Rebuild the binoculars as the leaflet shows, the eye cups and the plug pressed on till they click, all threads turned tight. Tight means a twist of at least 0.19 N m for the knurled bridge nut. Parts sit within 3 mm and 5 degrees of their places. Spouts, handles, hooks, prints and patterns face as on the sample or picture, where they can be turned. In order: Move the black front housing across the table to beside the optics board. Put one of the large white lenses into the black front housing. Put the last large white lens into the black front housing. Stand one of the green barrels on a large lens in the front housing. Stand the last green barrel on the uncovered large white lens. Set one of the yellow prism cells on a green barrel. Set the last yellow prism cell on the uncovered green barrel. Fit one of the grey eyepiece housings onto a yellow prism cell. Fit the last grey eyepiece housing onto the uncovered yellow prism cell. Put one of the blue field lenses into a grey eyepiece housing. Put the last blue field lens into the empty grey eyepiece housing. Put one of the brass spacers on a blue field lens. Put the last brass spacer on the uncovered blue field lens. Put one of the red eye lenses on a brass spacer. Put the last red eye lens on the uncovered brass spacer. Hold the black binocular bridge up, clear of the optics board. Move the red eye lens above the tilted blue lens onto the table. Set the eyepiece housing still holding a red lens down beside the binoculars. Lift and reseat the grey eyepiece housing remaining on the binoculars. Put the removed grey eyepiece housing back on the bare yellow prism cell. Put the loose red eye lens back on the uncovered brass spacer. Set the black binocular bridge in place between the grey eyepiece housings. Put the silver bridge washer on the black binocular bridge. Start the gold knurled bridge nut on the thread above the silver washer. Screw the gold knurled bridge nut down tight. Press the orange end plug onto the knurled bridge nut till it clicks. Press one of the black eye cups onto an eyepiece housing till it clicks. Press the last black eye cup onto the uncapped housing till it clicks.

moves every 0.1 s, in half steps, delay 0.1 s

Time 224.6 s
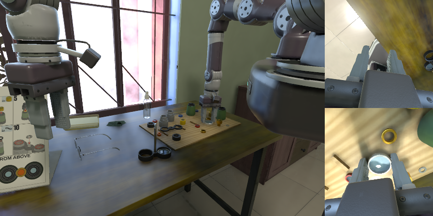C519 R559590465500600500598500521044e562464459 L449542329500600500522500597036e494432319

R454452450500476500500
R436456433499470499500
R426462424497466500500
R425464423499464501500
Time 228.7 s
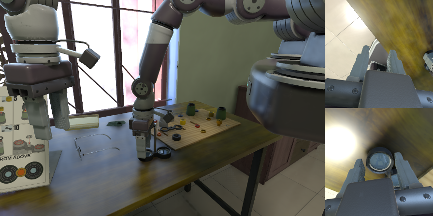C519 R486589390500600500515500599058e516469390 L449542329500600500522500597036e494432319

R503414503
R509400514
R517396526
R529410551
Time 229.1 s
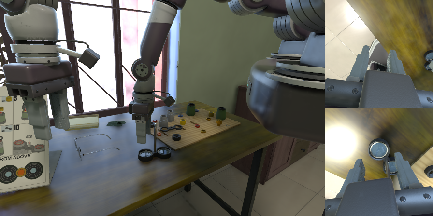C519 R486573391500600500515500599058e519455390 L449542328500600500522500597036e494432319

R543428575501500499495
R552462591
R555488600
R558506602
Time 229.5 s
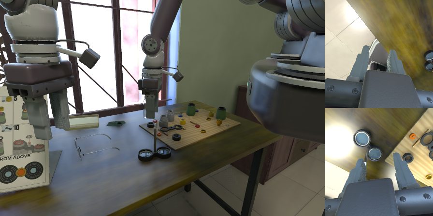C519 R493559404499600500515500599053e527440399 L449542329500600500522500597036e494432319

R558512605
R560514604
R560514604500500500500
R558516602
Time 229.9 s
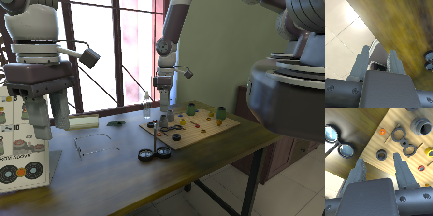C519 R505561426500600500515500599053e532440415 L449542329500600500522500597036e494432319

R558516602
R560516604
R558514602
R558516602
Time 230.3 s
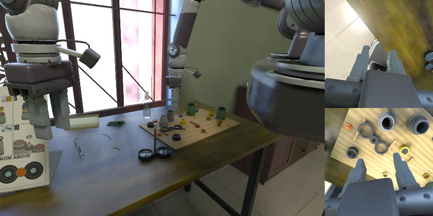C519 R516564447499600499515501599053e539443431 L449542329500600500522500597036e494432319

R558516602
R558514602
R558514602
R557514601
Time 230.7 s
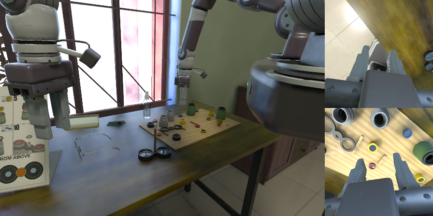C519 R528567468499600499515501599053e548448444 L449542329500600500522500597036e494432319

R554514595
R547514581
R538512565
R524514541
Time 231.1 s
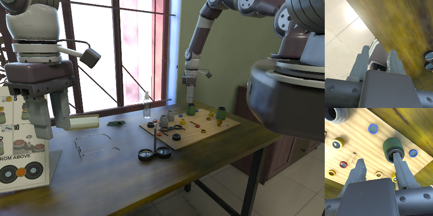C519 R538571487500600499515501599053e558455454 L449542329500600500522500597036e494432319

R512514519
R506510505
hold
hold
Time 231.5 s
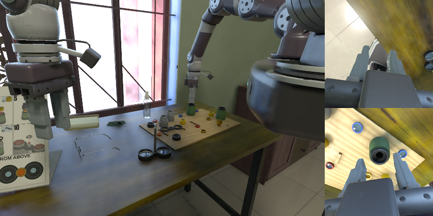C519 R541573493500600500515500599053e560459457 L449542329500600500522500597036e494432319

hold
hold
R501504499
R501510499
R501516499
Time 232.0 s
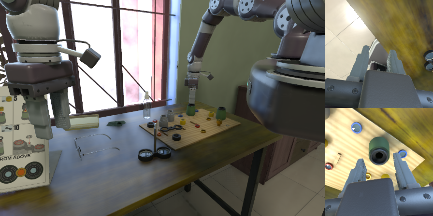C519 R542574493500600500515500599053e560460457 L449542329500600500522500597036e494432319

R501520499
R501516499
R501510499
hold
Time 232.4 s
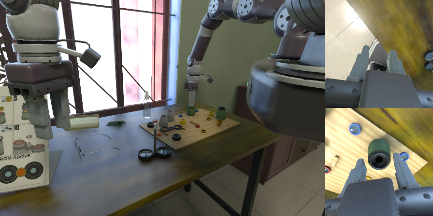C519 R542578493500600500515500599053e560463458 L449542329500600500522500597036e494432319

hold
R501498499500500500460
R501498499500500500460
R501498499500500500464
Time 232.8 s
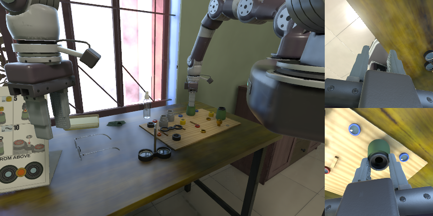C519 R542579493500600500515500599036e560464458 L449542329500600500522500597036e494432319

hold
R501496499
R500486497
R498472493
R488460475
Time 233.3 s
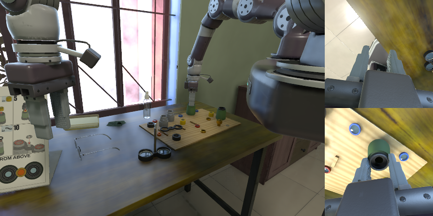C519 R541577493500600500515500599036e560463458 L449542329500600500522500597036e494432319

R477454451
R463456428
R455464410
R452468402
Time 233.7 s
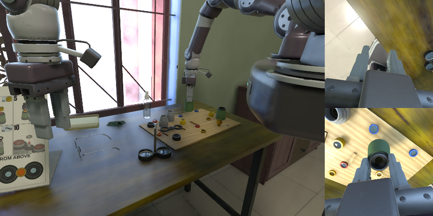C519 R536569482500600501515499599036e556453453 L449542329500600500522500597036e494432319

R451468403
R451468403
R452468402
R452468402
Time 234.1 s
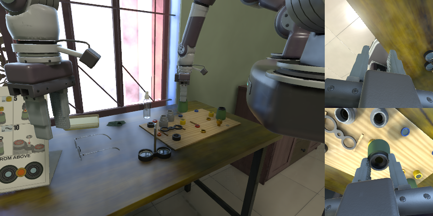C519 R525563463500600501515499599036e548444441 L449542329500600500522500597036e494432319

R450468400
R451470403
R451470403
R451470403
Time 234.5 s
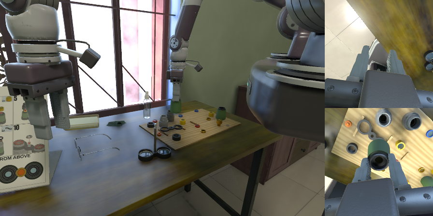C519 R515556443500600501515499599036e541437427 L449542329500600500522500597036e494432319

R451468403
R452470404
R451470406
R452470404
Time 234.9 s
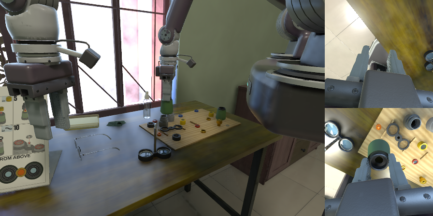C519 R504550423500600500515500599036e537433412 L449542329500600500522500597036e494432319

R451468403
R449472404
R449478405
R455498413
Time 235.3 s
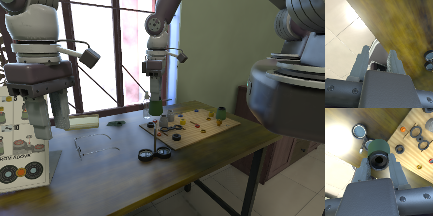C519 R494545403500600500515500599036e535431399 L449542329500600500522500597036e494432319

R461520427
R475550450
R489572476
R498586493
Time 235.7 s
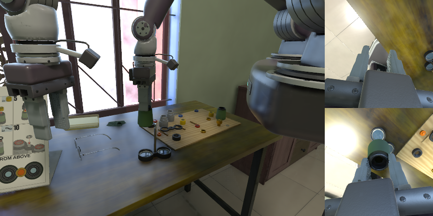C519 R487551390500600500515500599036e529436390 L449542328500600500522500597036e494432319

R500588500
R501578501501500501500
R501566501
R503548500
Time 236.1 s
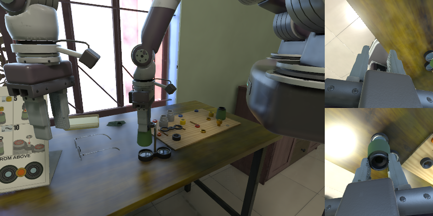C519 R487568389501600500515500599036e522449389 L449542329500600500522500597036e494432319

R503530500
hold
R501502501
hold
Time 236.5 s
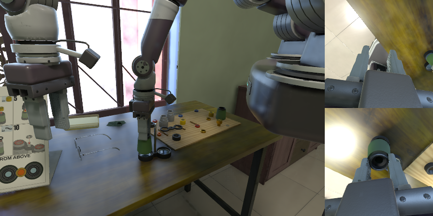C519 R486574389500600500515500599036e520455389 L449542329500600500522500597036e494432319

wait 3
R506502503
R510506504
R509510502
R506512503
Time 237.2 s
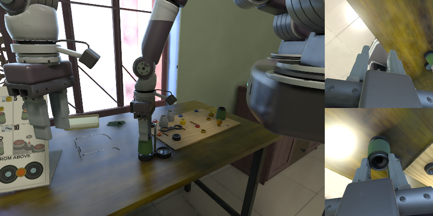C519 R487575389500600500515500599036e520456389 L449542329500600500522500597036e494432319

R503510500
R503508500499500501513
hold
R503500503500500500500
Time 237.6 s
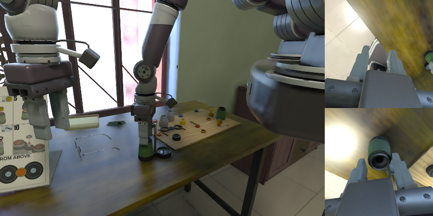C519 R488578389500600500515500599049e519458389 L449542328500600500522500597036e494432319

R501498501
R501496501
R503486500
R504468501
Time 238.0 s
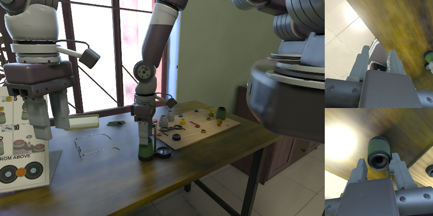C519 R487577390500600500515500599049e519458389 L449542329500600500522500597036e494432319

R509442508
R519420518
R540418537
R560430555500500500504
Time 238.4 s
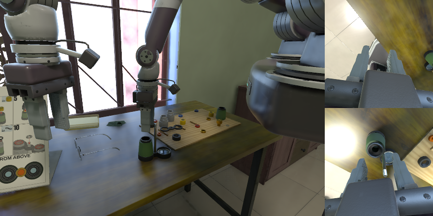C519 R490564392499600500515500599049e523448390 L449542328500600500522500597036e494432319

R575460572
R583486579
R586504581
R587512583e517492570 Le499504501
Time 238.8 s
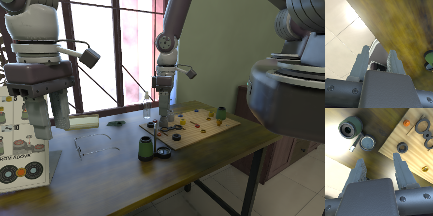C519 R505558407499600500515500599053e531436400 L449542329500600500522500597036e494432319

R587514583
R586516581
R587516583
R588516581
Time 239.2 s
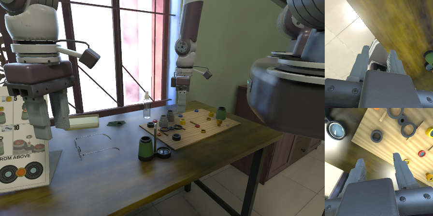C519 R522561424499600500515500599053e536435415 L449542329500600500522500597036e494432319

R586514581
R586514581
R583514581
R583514581
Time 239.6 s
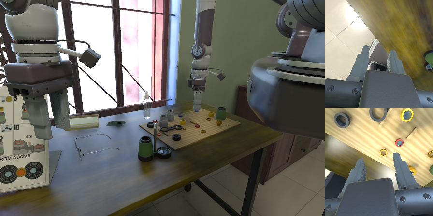C519 R540564440500600500515500599053e546438432 L449542329500600500522500597036e494432319

R582512586
R580510587
R580510587e579516553
R583510587
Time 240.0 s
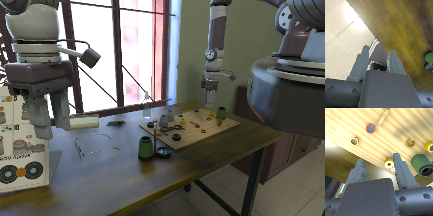C519 R557568457500600500515500599053e560441447 L449542329500600500522500597036e494432319

R580510584
R578512580500500500500
R567512567500500500500
R556512551
